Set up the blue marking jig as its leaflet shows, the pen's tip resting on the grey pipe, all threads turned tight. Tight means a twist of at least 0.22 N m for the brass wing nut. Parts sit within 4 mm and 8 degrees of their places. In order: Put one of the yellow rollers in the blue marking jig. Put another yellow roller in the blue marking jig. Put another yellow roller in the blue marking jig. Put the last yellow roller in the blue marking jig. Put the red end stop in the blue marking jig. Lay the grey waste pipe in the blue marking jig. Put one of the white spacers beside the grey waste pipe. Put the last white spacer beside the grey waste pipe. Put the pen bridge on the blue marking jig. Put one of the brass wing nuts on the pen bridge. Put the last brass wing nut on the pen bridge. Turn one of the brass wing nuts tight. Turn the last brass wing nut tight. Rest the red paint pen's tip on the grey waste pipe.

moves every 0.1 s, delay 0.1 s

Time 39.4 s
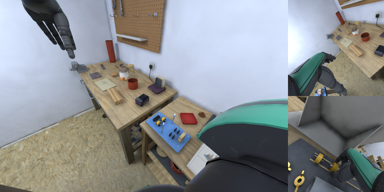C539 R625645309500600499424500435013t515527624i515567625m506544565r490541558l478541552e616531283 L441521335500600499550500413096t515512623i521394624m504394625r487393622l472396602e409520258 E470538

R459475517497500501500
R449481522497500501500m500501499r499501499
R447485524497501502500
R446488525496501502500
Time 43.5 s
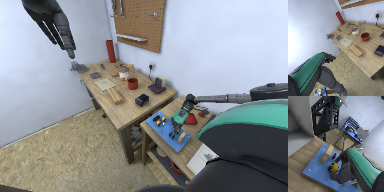C539 R557644339494599485423486437022t515521624i515572626m506544565r490542557l478541552e602548305 L441521335500600499550500413096t515512623i521394624m504394625r487393622l472396602e409520259 E470538

Rm500499507r501497504l501498506
Rm500500506r500499505l501499504
Rm500500502l501499504
Rm500500502r500501503
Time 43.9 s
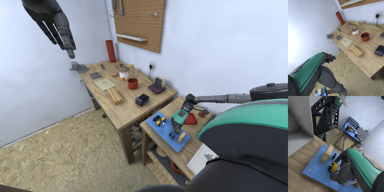C539 R557644339494599485423486437021t515521624i515572626m507543572r490540564l479539558e602548305 L441521335500600499550500413096t515512623i521394624m504394625r487393622l472396602e409520259 E470538

Rm500501502r500500502
R500498500t500498500i500502500r500500502l500500501
R501485500
R504471499500500500500
R517464495502500500500
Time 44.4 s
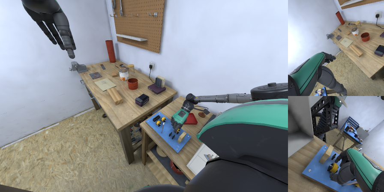C539 R557640339494599485424486437024t515520624i515574626m507544574r490540566l479539560e604545303 L441521335500600499550500413096t515512623i521394624m504394625r487393622l472396602e409520258 E470538

R531465491503500501500
R544476488503500501500
R551489486504500501500e516481476
R553499484504500501500e513486477
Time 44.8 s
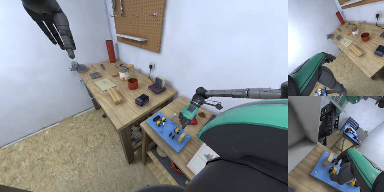C539 R571628336493599490424488437025t515519624i515574626m507544574r490540566l479539560e612535293 L441520335500600499550500413096t515512623i521394624m504394625r487393622l472396602e409520259 E470538

R553503484504500501500
R552504482504500500500
R552505478504500500500
R550504475505500501500
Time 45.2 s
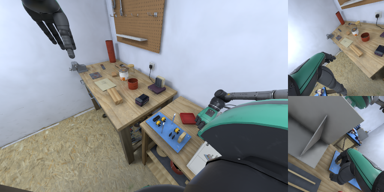C539 R593629329491600497424491436025t515519624i515574626m507544574r490540566l479539560e615530285 L441521335500600499550500413096t515512623i521394624m504394625r487393622l472396602e409520258 E470538

R549504472505500501500
R546504469505500500500e506493482
R545504467504500500500
R543504465504500500500
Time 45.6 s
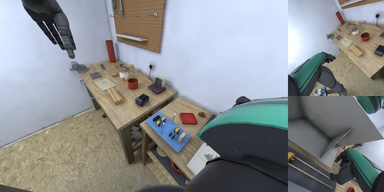C539 R613631317490599504424495436025t515519624i515574626m507544574r490540566l479539560e617526277 L441521335500600499550500413096t515512623i521394624m504394625r487393622l472396602e409520258 E470538

R542506463504499500500
R541509463505499501500
R538513465504500501500e503508491
R528518474503500500500e502512497
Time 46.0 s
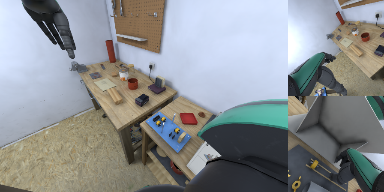C539 R631634302489599510424498435025t515519624i515574626m507544574r490540566l479539560e619526273 L441521335500600499550500413096t515512623i521394624m504394625r487393622l472396602e409520258 E470538

R515522486
R506515495
hold
R500500499
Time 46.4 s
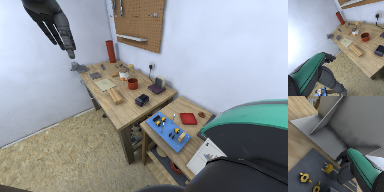C539 R637641297488599512424499435025t515519624i515574626m507544574r490540566l479539560e618531275 L441521335499600499550500413096t515512623i521394624m504394625r487393622l472396602e409520258 E470538

hold
R500501499
R500508500
R500515501
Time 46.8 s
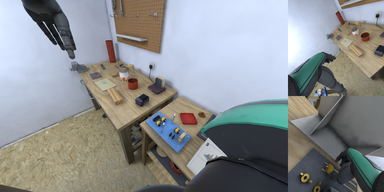C539 R637642297489599512424499435025t515519624i515574626m507544574r490540566l479539560e618532276 L441521335500600499550500413096t515512623i521394624m504394625r487393622l472396602e409520259 E470538

R500517502
R500514501500499500500
R500508500
hold
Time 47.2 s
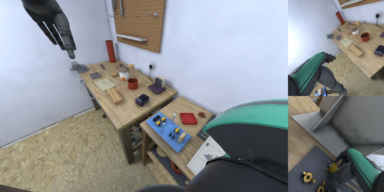C539 R637648297488599512424499434025t515519624i515574626m507544574r490540566l479539560e617536280 L441521335500600499550500413096t515512623i521394624m504394625r487393622l472396602e409520258 E470538

R500500499
Rt500503500i500496500
Rt500505500i500494500
Rt500505500i500494500
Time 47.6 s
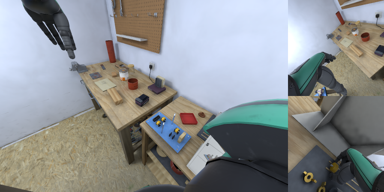C539 R637648297489599512424499434022t515521624i515572626m507544574r490540566l479539560e617536280 L441521335500600499550500413096t515512623i521394624m504394625r487393622l472396602e409520259 E470538

Rt500505500i500494500
Rt500504500i500494500
Rt500499500i500498499
Rt500506499i501492498m500500499r500500499l500500499
